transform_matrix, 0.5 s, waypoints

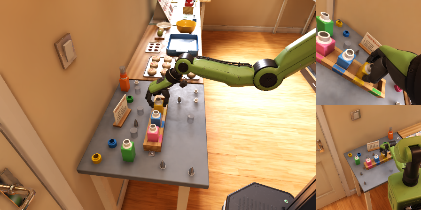R 670 -47 80, 0 0 -100, 96 27 0, 34, tips 14 20 124, 23 69 125, 6 68 125, -10 43 55. Base. Camera 418 577 657, 28 -70 -65, -93 -36 -2
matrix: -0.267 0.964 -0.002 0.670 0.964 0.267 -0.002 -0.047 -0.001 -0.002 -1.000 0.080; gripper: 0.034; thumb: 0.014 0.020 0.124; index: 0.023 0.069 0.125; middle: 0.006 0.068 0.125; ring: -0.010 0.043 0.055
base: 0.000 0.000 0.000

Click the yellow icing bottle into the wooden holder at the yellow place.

matrix: -0.268 0.963 -0.002 0.671 0.963 0.268 0.000 -0.048 0.000 -0.001 -1.000 0.078; gripper: 0.018; thumb: 0.018 0.055 0.112; index: 0.022 0.052 0.120; middle: 0.005 0.050 0.118
